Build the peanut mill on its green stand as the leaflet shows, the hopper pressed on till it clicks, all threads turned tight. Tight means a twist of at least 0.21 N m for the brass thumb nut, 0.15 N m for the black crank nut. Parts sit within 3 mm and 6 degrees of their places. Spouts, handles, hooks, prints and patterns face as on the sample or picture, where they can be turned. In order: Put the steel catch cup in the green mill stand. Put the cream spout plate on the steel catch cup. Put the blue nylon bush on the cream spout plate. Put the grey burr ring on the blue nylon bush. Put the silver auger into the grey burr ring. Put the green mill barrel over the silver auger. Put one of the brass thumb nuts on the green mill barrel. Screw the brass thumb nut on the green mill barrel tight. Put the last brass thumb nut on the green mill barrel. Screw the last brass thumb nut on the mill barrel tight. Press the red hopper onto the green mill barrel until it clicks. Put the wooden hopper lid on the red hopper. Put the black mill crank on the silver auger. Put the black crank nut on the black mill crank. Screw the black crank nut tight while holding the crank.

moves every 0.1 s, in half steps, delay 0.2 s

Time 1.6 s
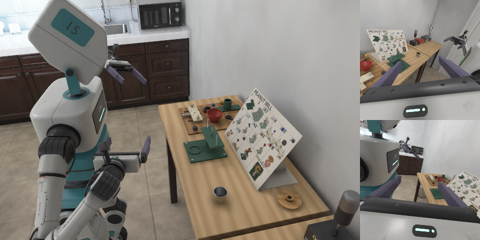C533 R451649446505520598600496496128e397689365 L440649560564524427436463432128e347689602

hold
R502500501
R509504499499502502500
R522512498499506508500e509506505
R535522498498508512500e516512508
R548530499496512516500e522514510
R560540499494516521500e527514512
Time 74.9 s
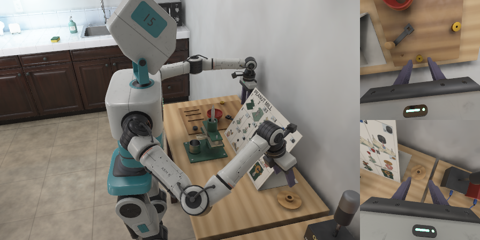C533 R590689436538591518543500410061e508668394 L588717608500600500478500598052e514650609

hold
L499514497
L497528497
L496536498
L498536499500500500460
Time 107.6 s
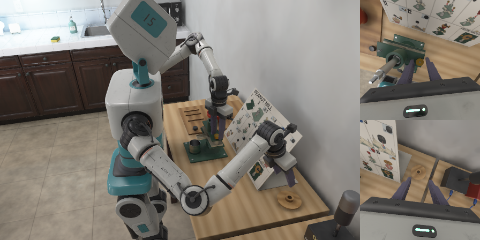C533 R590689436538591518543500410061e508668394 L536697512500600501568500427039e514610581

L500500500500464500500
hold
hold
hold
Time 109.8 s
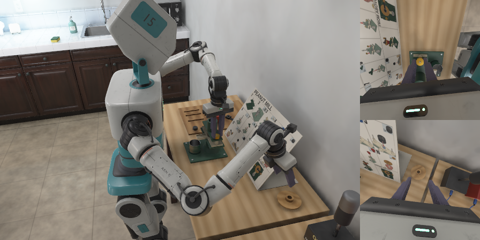C533 R590689436538591519543500410061e508668394 L536697512501600501404501472025e519623585

L502500501501610503500
L502500501502610501500
L502500501500610500500
L502500501502610501500e503512499
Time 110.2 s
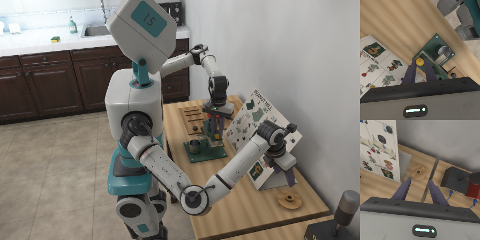C533 R590688436538591519543500410061e508668394 L536697512501600501415500552025e521627585

L502500501502610501500
L503500499502606501500
L503500499502588501500
L503500499502566501500
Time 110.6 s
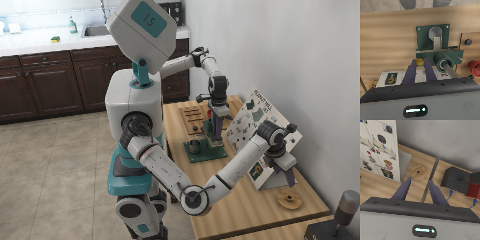C533 R590689436538591518543500410061e508668394 L536697512501600500481500598025e521630586

L503500499500538500500
hold
hold
L502500501501504498517
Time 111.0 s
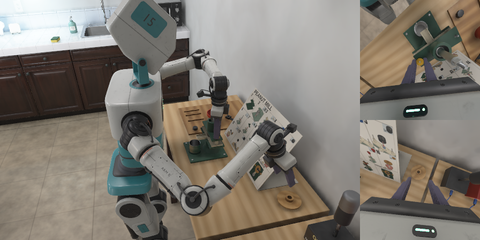C533 R590688436538591518543500410061e508668394 L536697512500600501527499596025e522633585

hold
hold
hold
hold
L500500500500502500500
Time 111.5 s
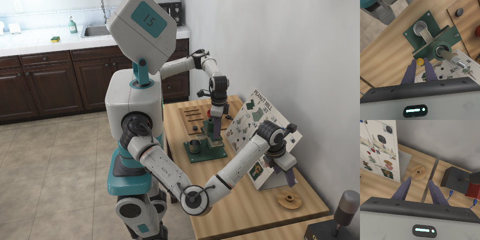C533 R590689436538591519543500410061e508668394 L536697512500600501528499596037e522633585

hold
hold
L500480500500496500500
L498456499500488500500
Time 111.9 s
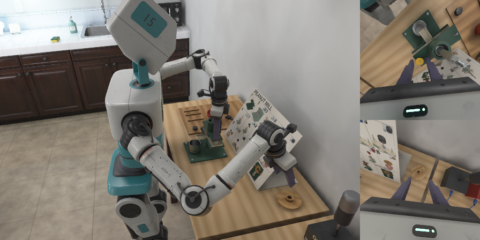C533 R590689436538591519543500410061e508668394 L536697512500600501530499596042e522633585

L498428499500470500500
L500408500500454500500e485442494
L502396501500444500500e481436494
L502396505500440500500e479438494
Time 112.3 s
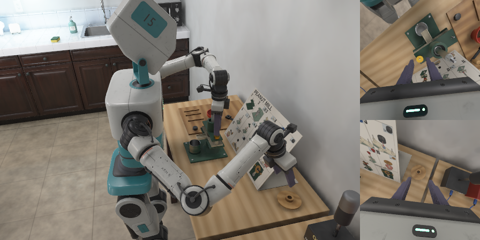C533 R590689436538591519543500410061e508668394 L536686512500600500514499599042e520624585

L503406519500436500500
L504422532500432500514
L508448549500432500500
L511476563500434500500
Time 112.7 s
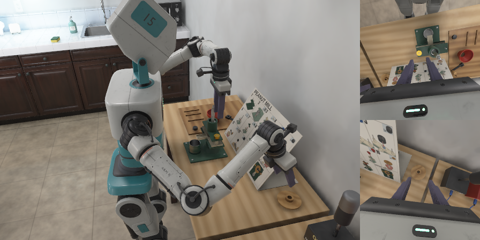C533 R590689436538591519543500410061e508668394 L537666514500600500474500597042e516615584

L513504579500434500500
L516524593500432500500e471508577
L518538600500436500500e468516580
L517544597500440500500e466522577
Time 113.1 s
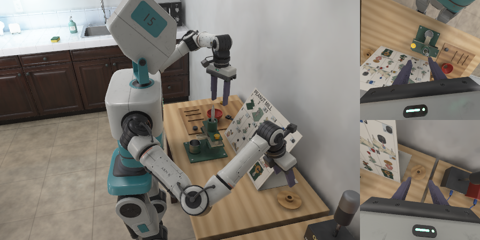C533 R590689436538591519543501410061e508668394 L539661530500600500425500567056e509612599

L517548596500442500500e467526571
L517548596500444500500
L516548597500444500500
L517546597502444501500
